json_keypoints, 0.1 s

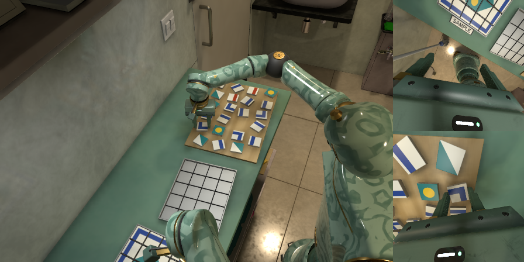R 588 -362 880, -1 0 -100, 100 8 -1, 43. L 477 250 1087, 1 0 -100, 1 -100 0, 110. Base. Camera 391 454 1801, 17 -64 -75, -98 -18 -8
{"right": {"points": [588.5, -361.9, 999.7, 556.3, -364.3, 880.0, 619.0, -359.3, 879.5]}, "left": {"points": [475.3, 250.3, 1207.1, 477.3, 185.1, 1087.2, 475.9, 315.1, 1087.0]}, "base": [0.0, 0.0, 0.000]}

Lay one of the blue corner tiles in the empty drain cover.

{"right": {"points": [589.2, -361.3, 1009.1, 559.5, -363.5, 889.2, 617.4, -358.9, 888.9]}, "left": {"points": [475.4, 250.5, 1207.1, 477.4, 185.2, 1087.2, 476.0, 315.2, 1086.9]}}
